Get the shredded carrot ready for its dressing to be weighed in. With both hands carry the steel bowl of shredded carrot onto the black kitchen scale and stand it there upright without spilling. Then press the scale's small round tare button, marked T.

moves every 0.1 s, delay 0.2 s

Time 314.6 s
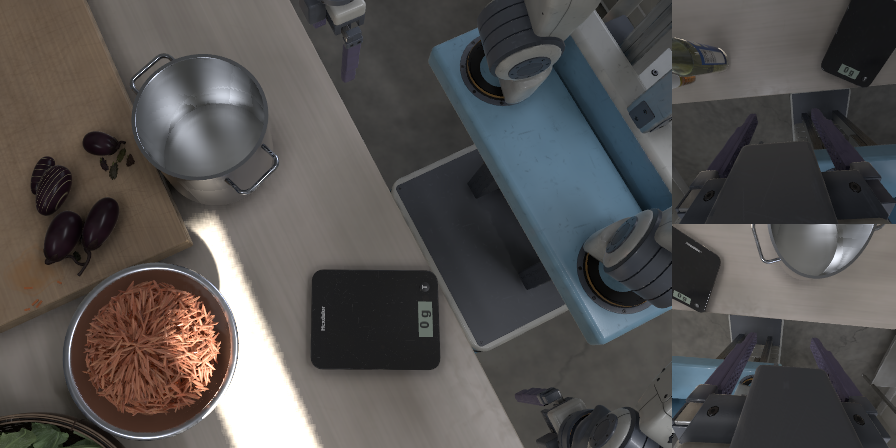C576 R504687357500600500456500590080e575615371 L573711232500600500456500590080e612615286

hold
R497501497499500500500 L495500500500500501500
R491503493498500501494 L487501500501500502494
R481507485496501501500 L472502499501499504500
R471510477495501502494 L458503499502499505496
R463513471493501503500 L445504498502499507500
R457514466492501504495 L437505498503499509495
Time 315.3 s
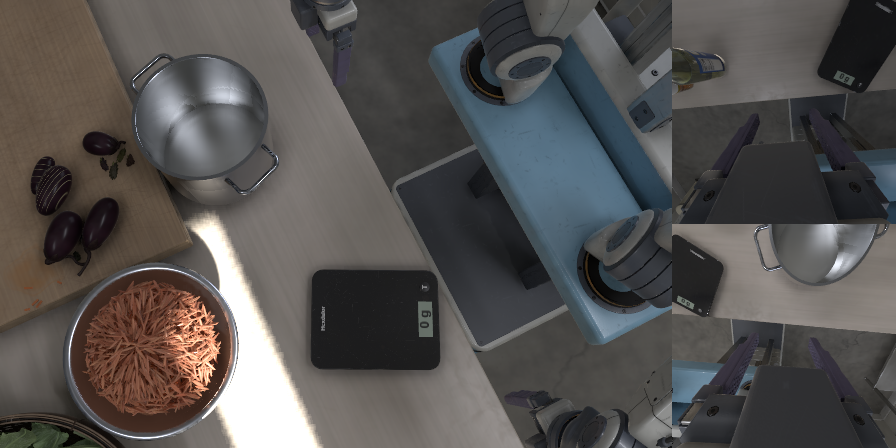C576 R498689353499600496457503590069e570615370 L565711232496600501455497590070e609615282

R455515464491501504500 L433505498503499510500
R454516463491501504496 L432505498503499510495
R454517463490501504500 L431506498503499510500
R453517463490502504495 L431506498503498510495
R453517464491502504500 L431507498502498510500
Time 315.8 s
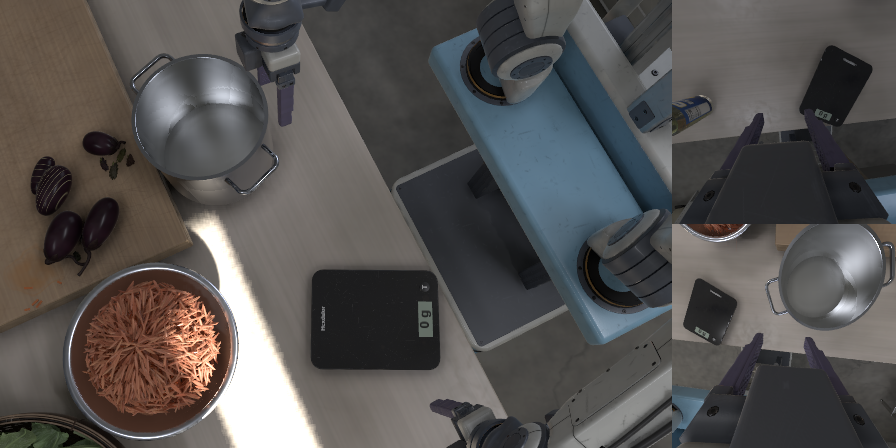C576 R479696338494599484458512590060e553618365 L537713231484599505455488589060e596618272

R454518464491502504495 L431507498502499510496
R454519464491501504500 L432508498502499510500
R454519463491501504495 L432508498503499510495
R453519463491501504500 L432509498503499509500
R454520464491501504496 L432509497503498509495
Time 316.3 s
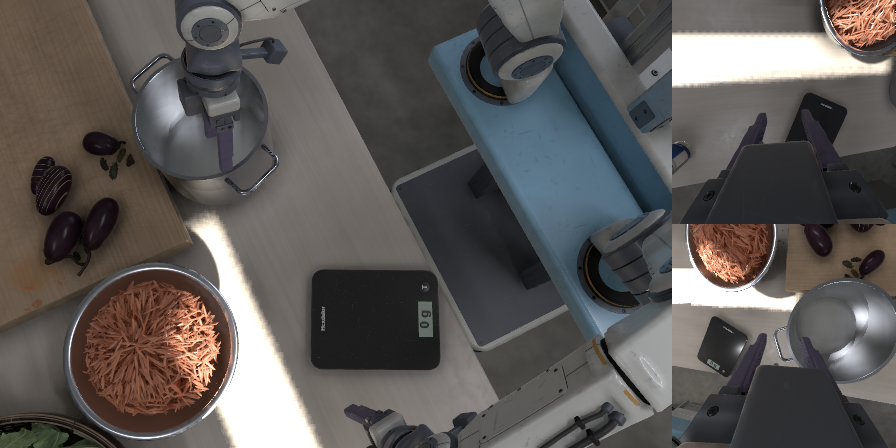C576 R459704322489595472459521589045e535625360 L508717230471595508456479587046e581625264

R454521464491501504500 L432510498502498509500
R454521464492501503496 L432510498502499509497
R455523464492501503500 L432511498502499509500
R456528464492502503500 L433514498502499509500
R461533465493501503500 L439516499502499508500
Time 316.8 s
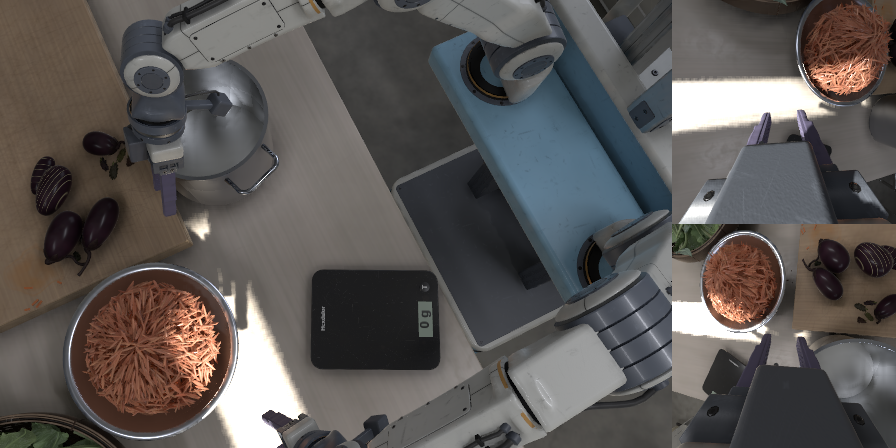C576 R439713306484591461459530586037e518638353 L479721229459591511457470585038e564638258

R466537468494501503500 L447518500502499507500
R474534474 L459517501
R483528481497501502500 L471514501
R490517489 L483509501500500502500
L492504500
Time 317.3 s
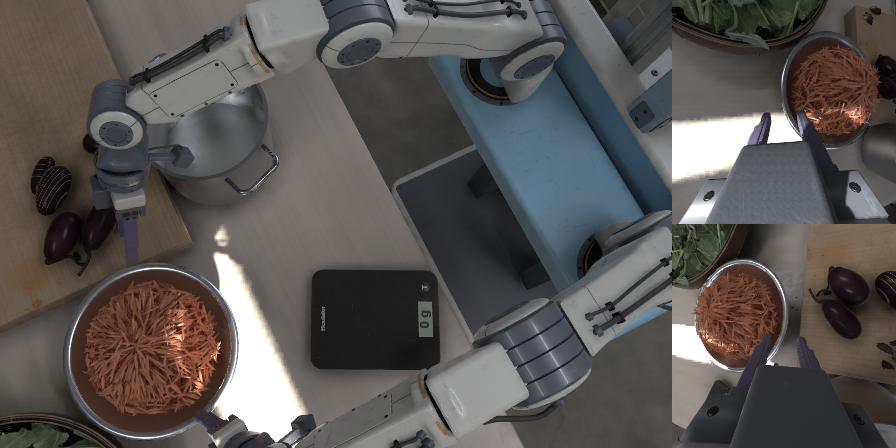C576 R426727294481587454459535584037e506656347 L457728229452587513459465584038e551655254

hold
R500500500
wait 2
R498503498 L497502499
R495507495 L493506498
R493513491 L489513498
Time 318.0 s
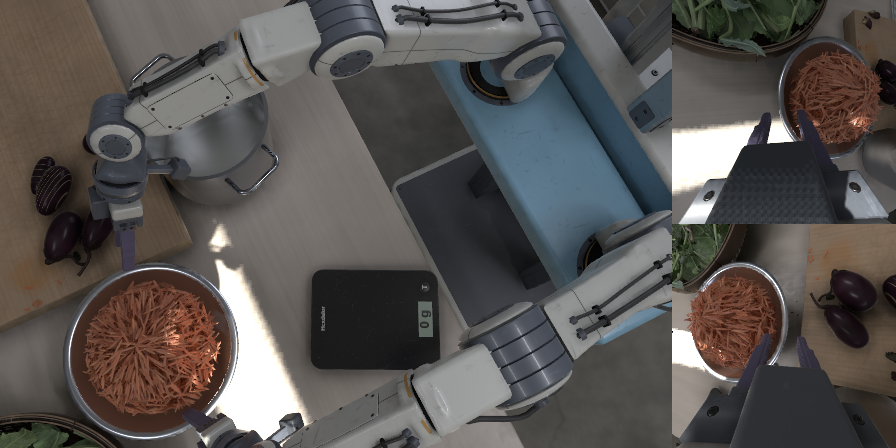C576 R425729292480586453459536584037e505658346 L455729229451586513459464584038e549657254

R491519488 L486519499
R492521486 L485522500
R493522487 L486522502
R495520488 L488520503
R495519490 L489519503
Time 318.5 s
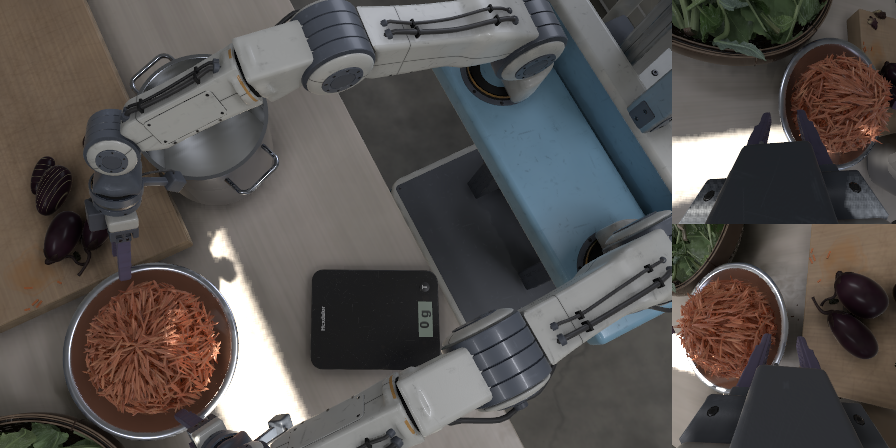C576 R421736288480586454459536584037e501667343 L450736229451586513459464584038e545667253

R496518490 L490518503
R496516491 L491516502
R498511493 L493511502
hold
R500502499
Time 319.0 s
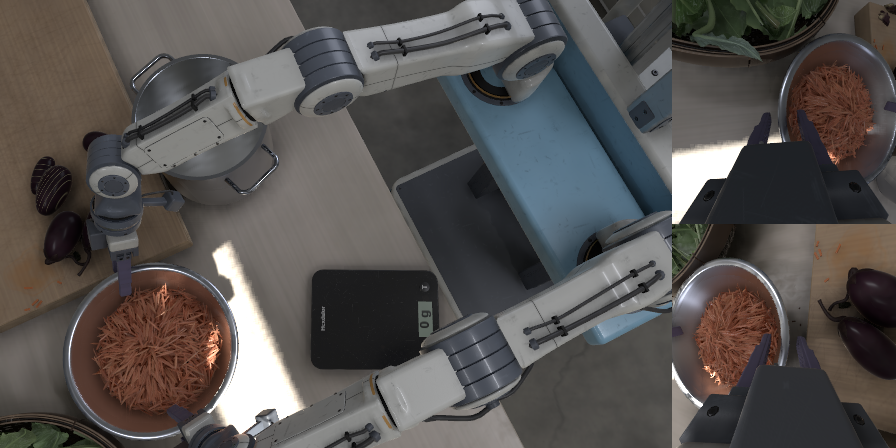C576 R420744284480586454459536584037e499675340 L446744230451586513459464584038e541675253

R500500500500500500463 L500500500500499500462
hold
hold
hold
hold
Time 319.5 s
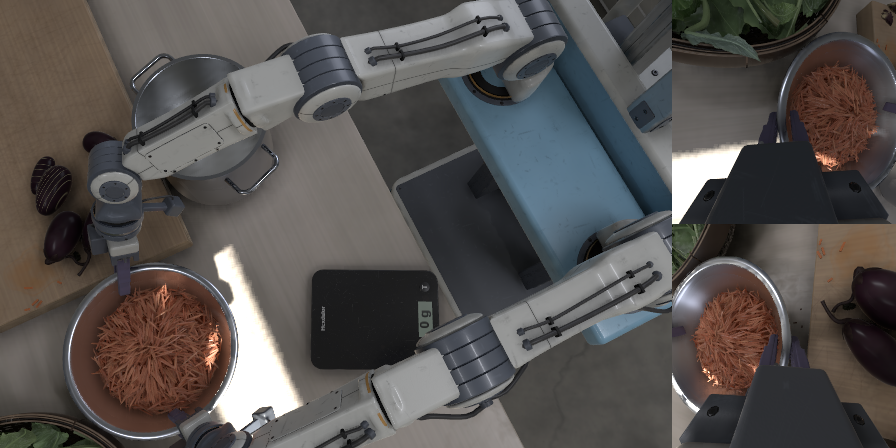C576 R419745283480586452459537583017e499676341 L445745231451586514459464584017e541676253

hold
R499500501 L500499499498499499500
R500496501 L501495499
R500490501 L501490499
R501481501 L502481499
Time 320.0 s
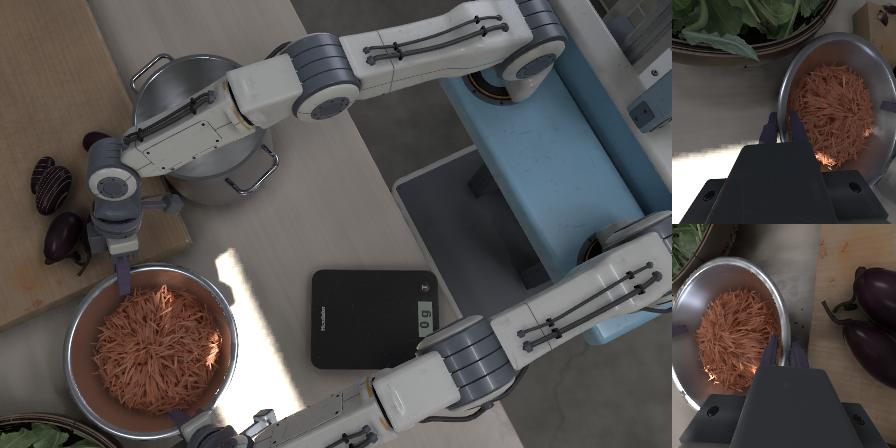C576 R419745283481585451458538582016e498677341 L445745231450585515461462584017e541676252

R501473501 L502473499
R504469502503503502500 L505470499
R507471503 L508471500
R508476503 L510476500497497499500
R507483503503504501500 L509482500497496498500
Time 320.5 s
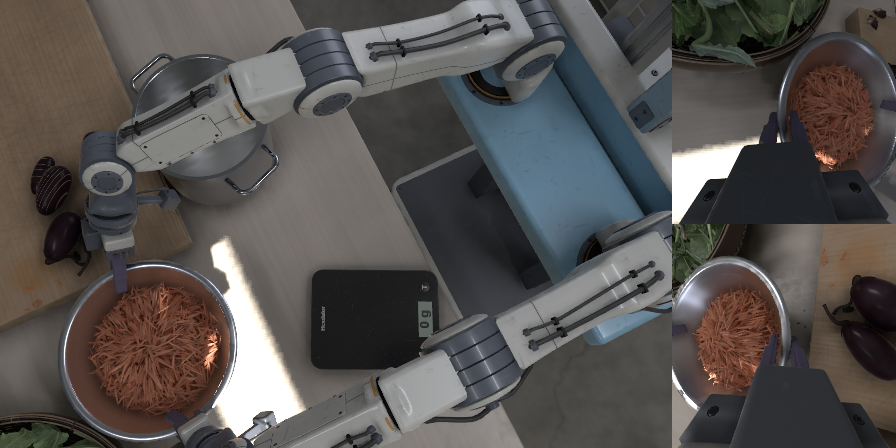C576 R421736283482586452458538583016e500670341 L446737231451586516461462584016e543670253

R505491502 L506490500496496498500
R502495501504504502500 L503495499496495498500
hold
hold
hold
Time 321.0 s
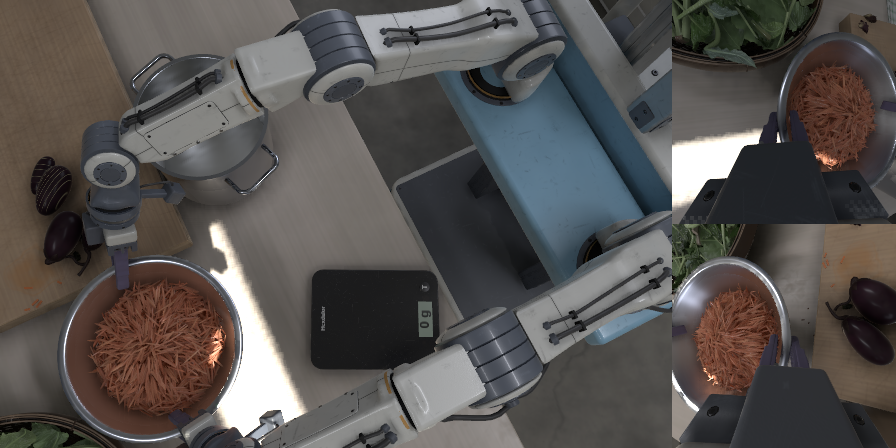C576 R423731284481586452458537583017e503665342 L449731231451586514460463584017e545664254

R506499502 L507499500
R513499503503503501500 L515499502
R525499505 L527498503497496499500
R535498506503502501500 L538498505
R545499508 L549498507497496498500
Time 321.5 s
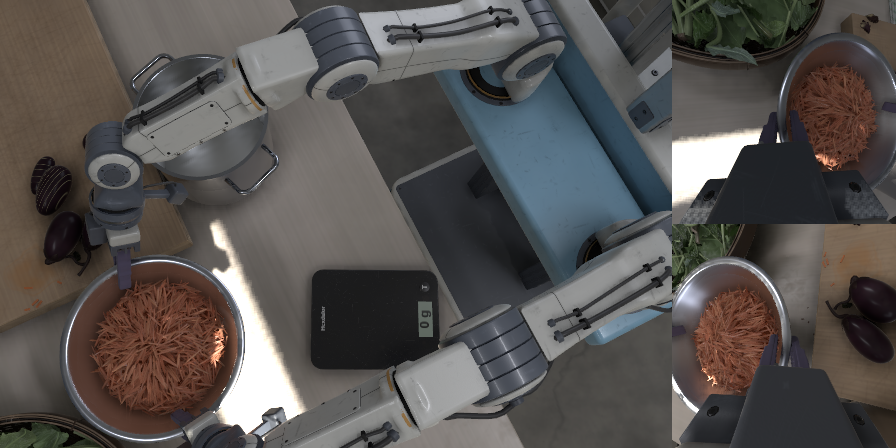C576 R426731284480586453458536583017e505659342 L451731231451586513459464584017e548658255

R553498509503501501500 L557498509498496498500
R557499510503500500500 L562499510498495498500
R559499510 L564499510
R559499510503500500500 L564499510498496498500
R559499510503500501500 L563499510498496498500
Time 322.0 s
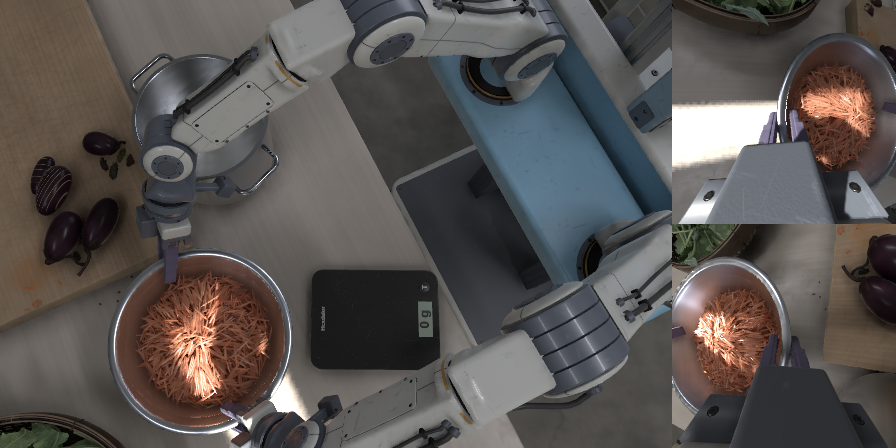C576 R446731287481586453457536583017e519641345 L473731235450586512457464583017e563639259

R559499509503500501500 L563499509498496498500
R559499509503500500500 L564499510498495498500
R559499509503500500500 L564499510
R559499510 L564500510498495498500
R559500510502500500500 L563500510
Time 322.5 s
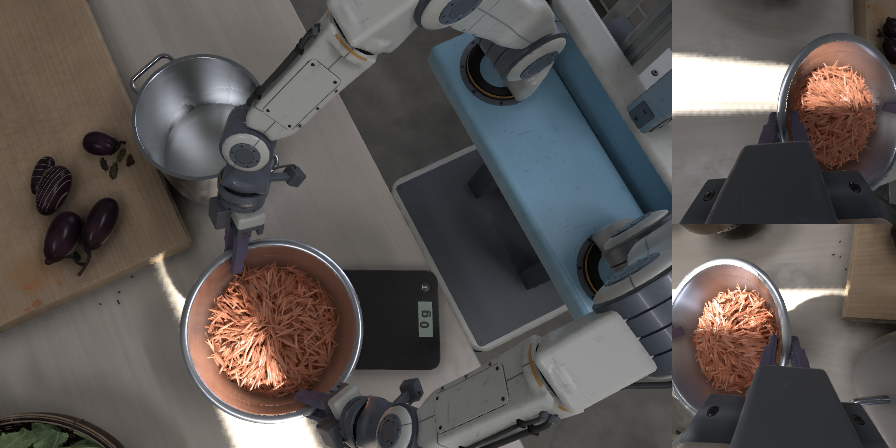C576 R471730290482586453455536582017e534628349 L499730239450586510455464582017e579626264

R558501510502500500500 L561502510498496498500
R551509509 L554509509498496498500
R541517507502500501500 L544518507
R526523505 L528524504
R513524503 L515524502498497498500
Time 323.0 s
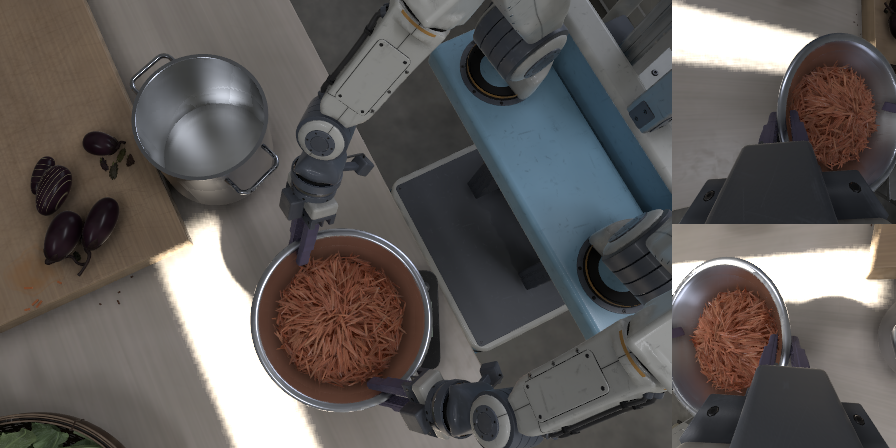C576 R495731294483586452453536581017e546622352 L525731244450586509453464580017e592620269

R505520502 L506520500
R501515502 L502514499
L501508499
R500503502
hold
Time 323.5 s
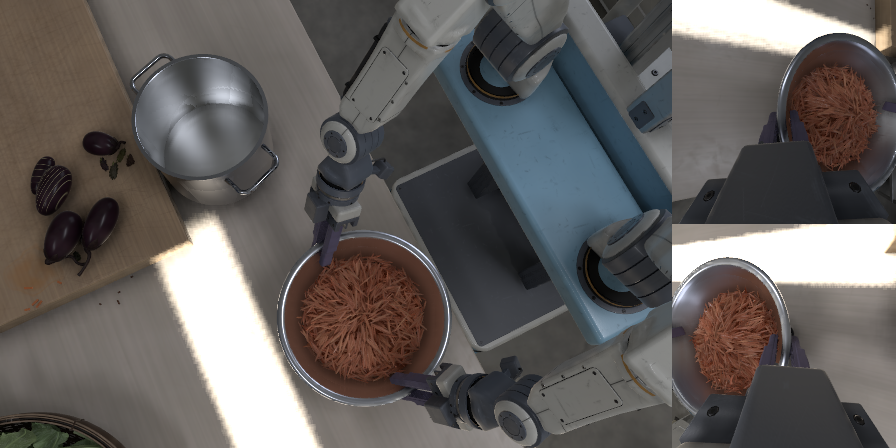C576 R500740294484586452452536580017e543624349 L530740244450586509452464580017e589622265

hold
hold
R500503501500500499520 L500502499500500499520
hold
hold
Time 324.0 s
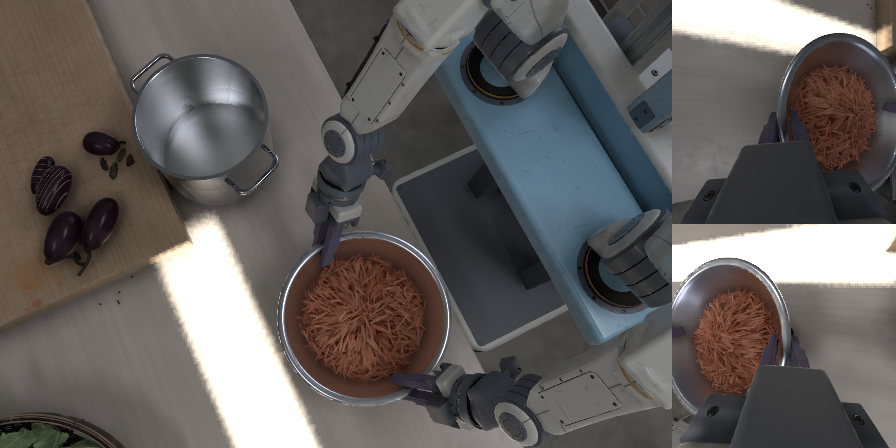C576 R500740294484586452452536580017e543624349 L530740244449586509452464580020e589622264

hold
hold
R500500500501500501500
hold
hold
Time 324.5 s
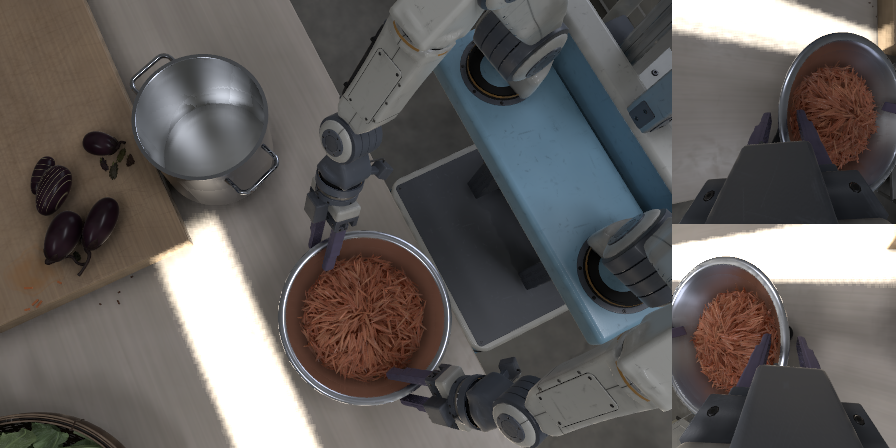C576 R500741295485586452452536580037e542624349 L530741244450586509452464580037e589622264

hold
R501494504 L503494500
R503487507 L507488499
R505478512501498500500 L512479498
R506472516504495500500 L516472498500500500507
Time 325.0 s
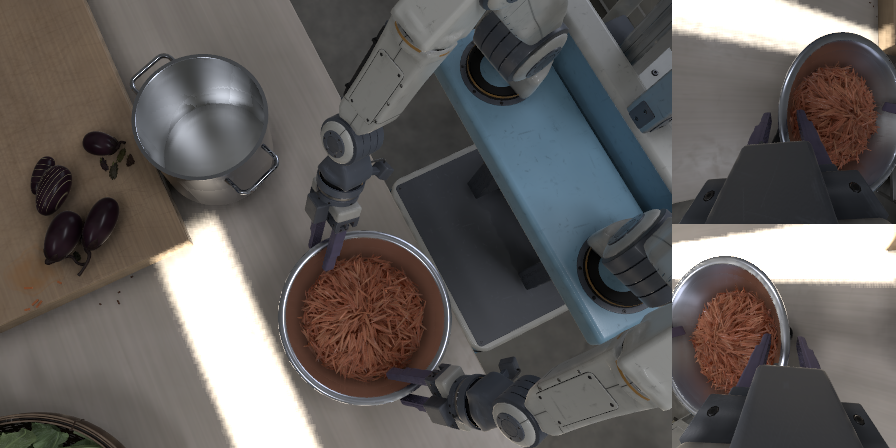C576 R500740295484586452452536580037e544623350 L530740244450586509452464580037e590621265

R506468518507491501500 L516467498
R507467520511488503500 L514463498500500500515
R513472518513486504500 L508461498
R519477515515484505491 L504460499500500499515
R527483511516483506500 L502460500
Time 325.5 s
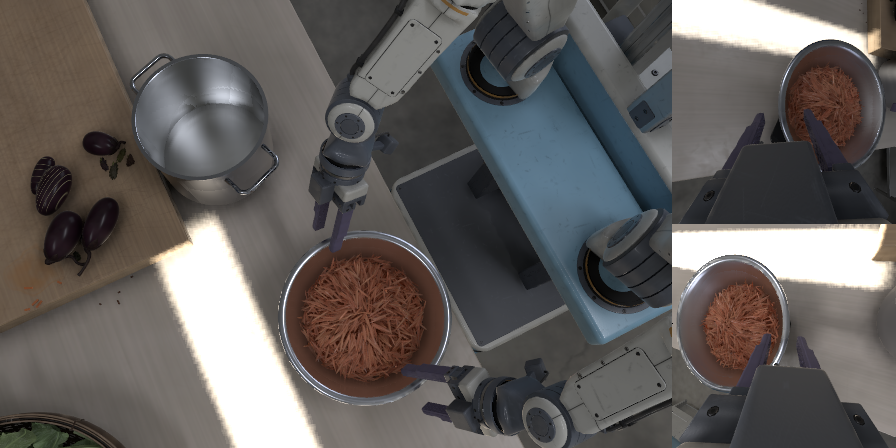C576 R503727302487590458443528577037e555618359 L536727243450586508452464580059e602617275

R533488508516482507483 L501462500500500500506
R538494505515482508500 L500469500
R542499502514482508491 L500477500
R544504499513482508500 L500487500
R545508497512482508492
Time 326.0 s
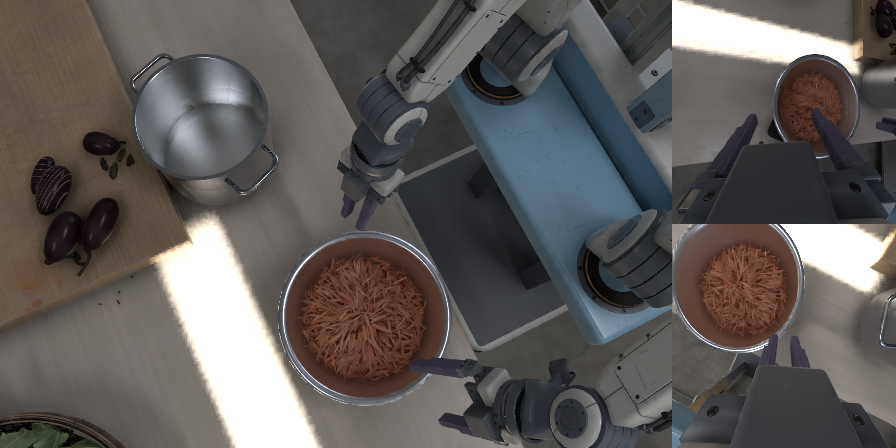C576 R516721306486596475423505563008e566616364 L537711243450586508452464580080e610615284

R545512495511481509500
R544517493511481509500
R542520492511480509500
R539523490510480509500
R534526488509480510500
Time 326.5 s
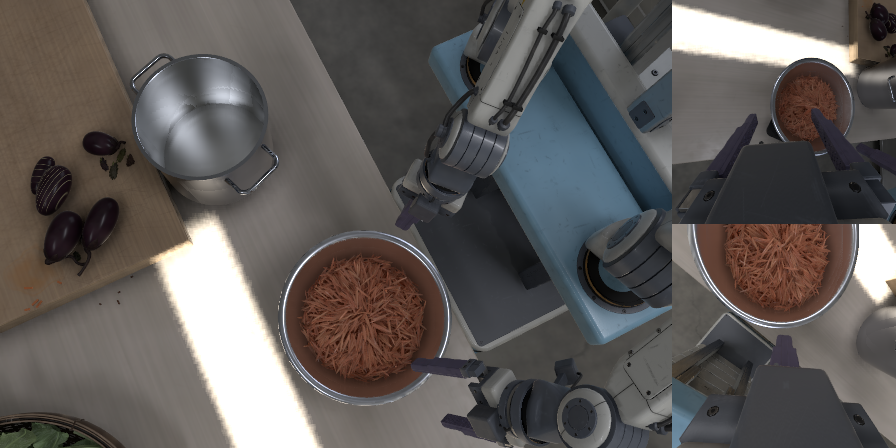C576 R535726304478597488409484539000e569616362 L537709243450586508452464580080e611615284

R529529486507480510500
R522531483506480510500
R515532482506480510500
R507532480505480510500
R501531479504481511500
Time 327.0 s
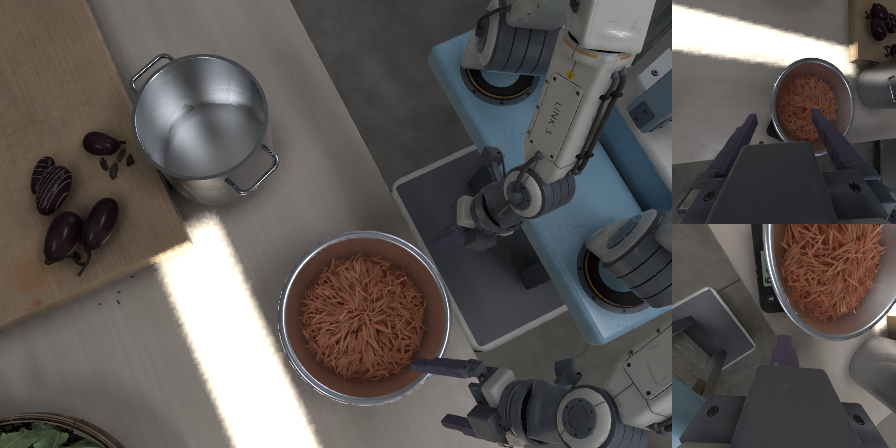C576 R548738298466594492406467508000e572619345 L537709243450586508452464580080e611615284

R496529478503482510500
R493526478503484510500
R490522480502486509500
R490517483501489507500
R493511490500493505500
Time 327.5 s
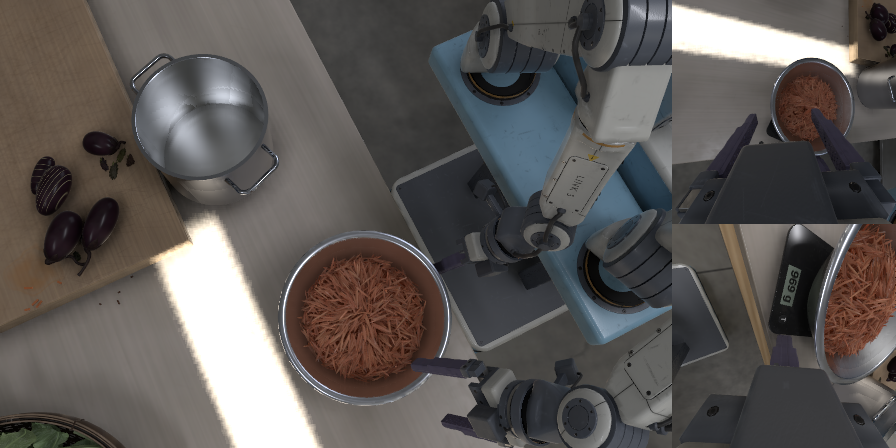C576 R547751289455588487414453481000e575628326 L537709243450586508452464580080e611615284

hold
hold
hold
hold
R497502498
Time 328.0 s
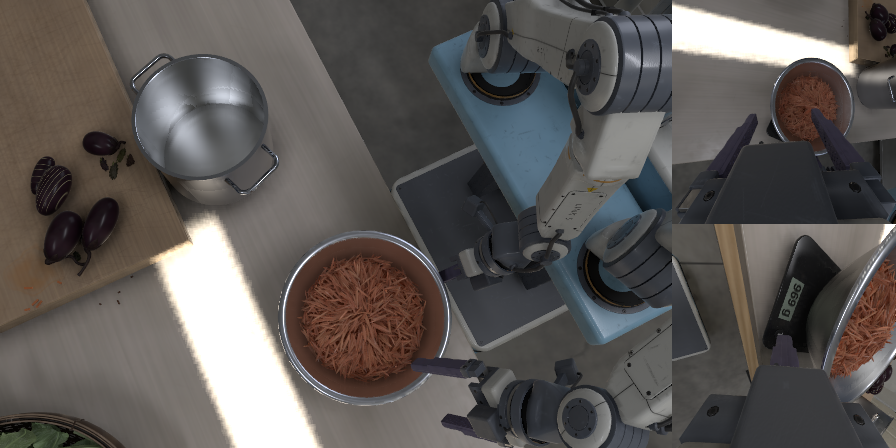C576 R545754286451586484419448474000e575631322 L537709243450586508452464580080e611615284

R495504497
R494507496
R495508497
R497508498
R498508499
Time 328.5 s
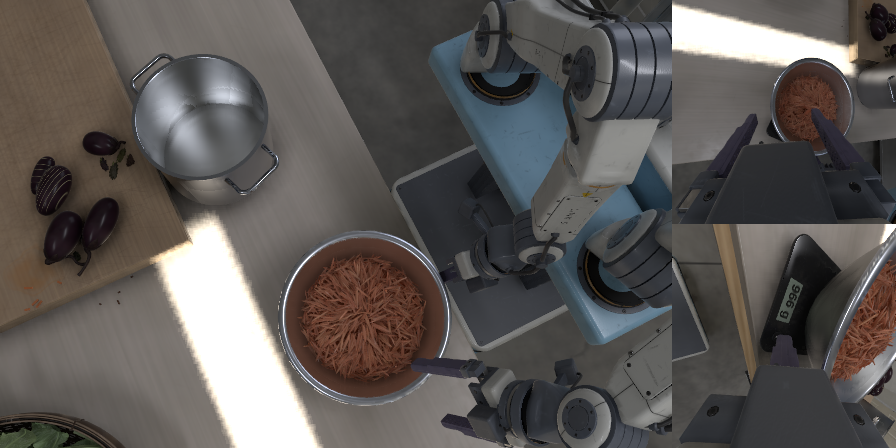C576 R543756285451586484419448474000e574633320 L537709243450586508452464580080e611615284

hold
hold
hold
hold
hold
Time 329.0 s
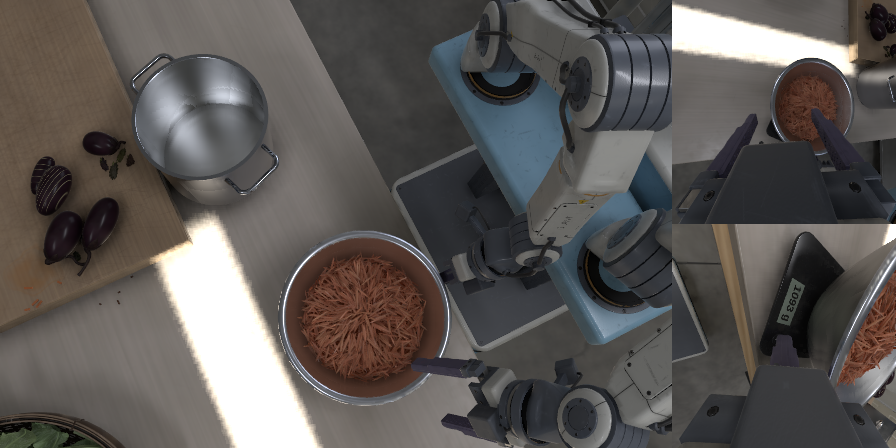C576 R543758285451585484419448474000e574634318 L537709243450586508452464580080e611615284

R501498501
R504492502500500499500
R509486506500502497500
R514480511499505496500
R517475515499508494500
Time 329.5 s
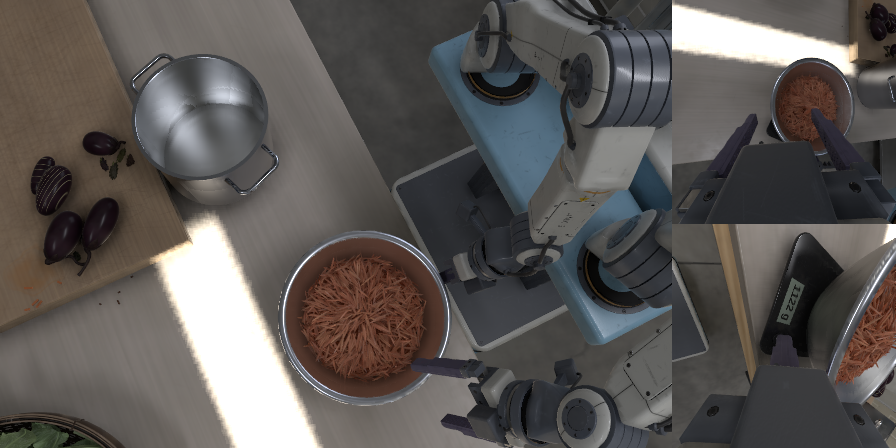C576 R544756285451586484418449474000e574632321 L537709243450586508452464580080e611615284

R518470516498511493500
R515465516497513493500
R513462515496515493500
R509460513495516493500
R507459511495517492500
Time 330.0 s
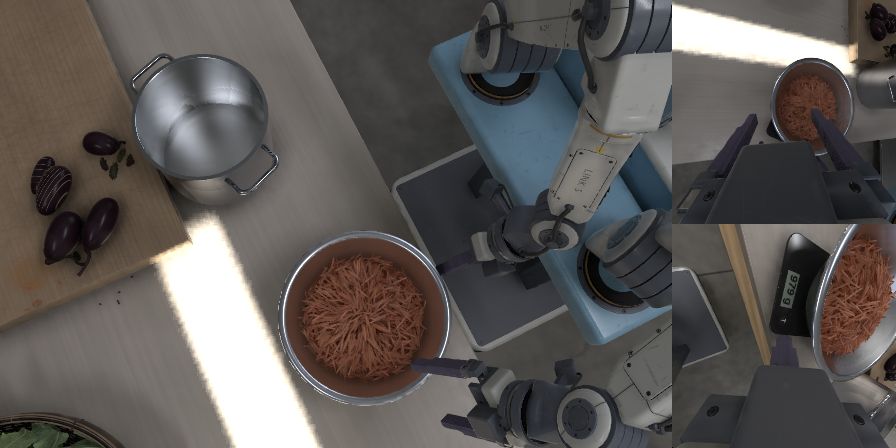C576 R551742292457590488411456490000e575622337 L537709243450586508452464580080e610615284

R503459508495518492500
R500459506496518493540
R497462504496516494500
R496465503496514494540
R495470502497512495540
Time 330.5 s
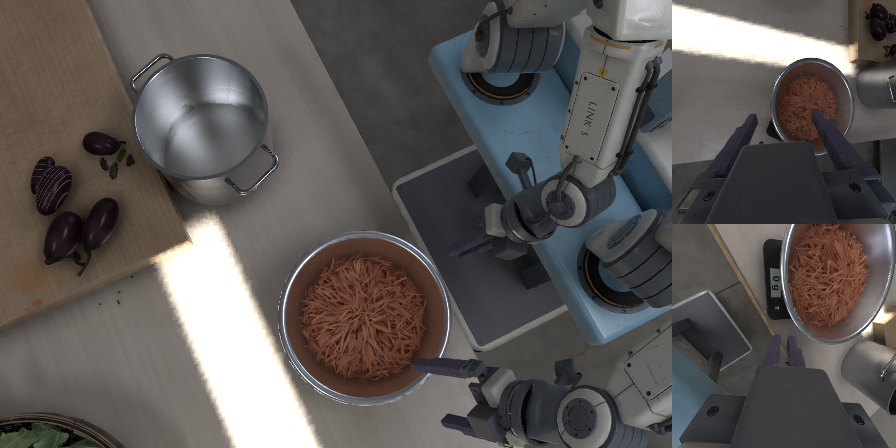C576 R552725295465593491407466516039e573616356 L537709243450586508452464580080e611615284

R496476501498510496530
R497485500
hold
hold
hold
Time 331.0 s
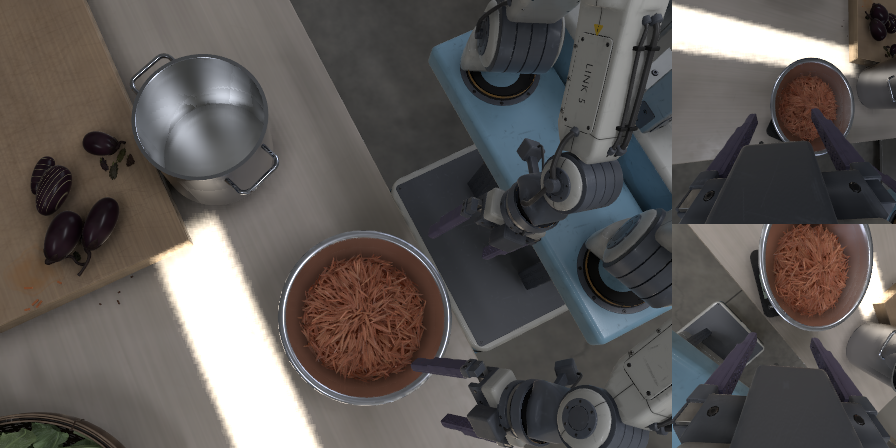C576 R551715296469595492408472529079e572616362 L537709243450586508452464580080e611615284

hold
hold
hold
hold
hold
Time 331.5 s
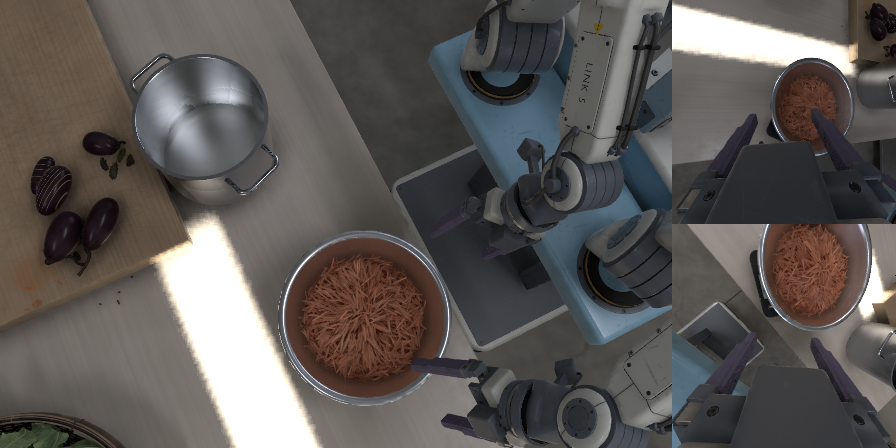C576 R550716296468595492408472529079e572616362 L537709243450586508452464580080e611615284

hold
hold
hold
hold
hold
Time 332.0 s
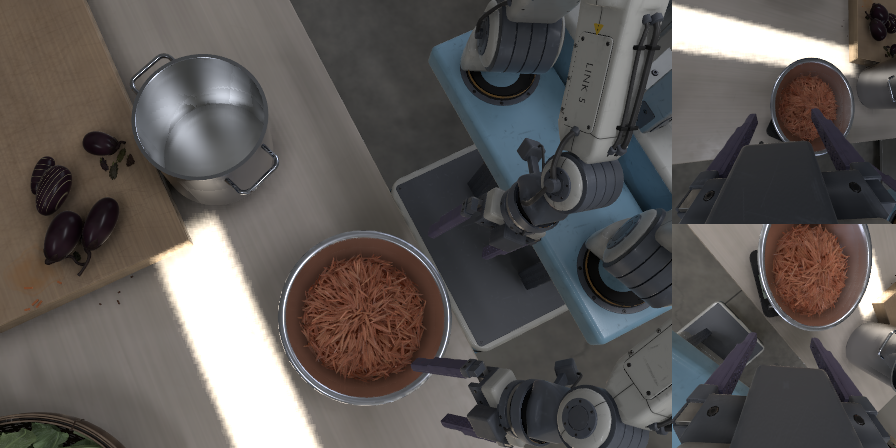C576 R550716296468595492408472529079e572616362 L537709243450586508452464580080e611615284

done
